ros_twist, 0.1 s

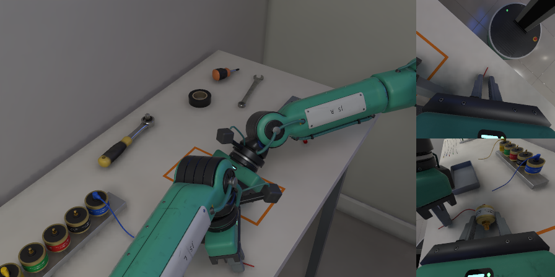R 606 -76 25, 15 80 -58, 98 -19 0, 44. L 505 -31 17, -24 -14 -96, -52 86 1, 14. Camera 298 357 674, 44 -62 -65, -82 -57 0

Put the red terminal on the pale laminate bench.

right_twist: {linear: {x: 0.000, y: 0.000, z: 0.000}, angular: {x: 0.00, y: 0.00, z: 0.00}}
right_gripper: {position: 0.034}
left_twist: {linear: {x: 0.002, y: 0.001, z: 0.009}, angular: {x: -0.05, y: 0.01, z: 0.13}}
left_gripper: {position: 0.014}
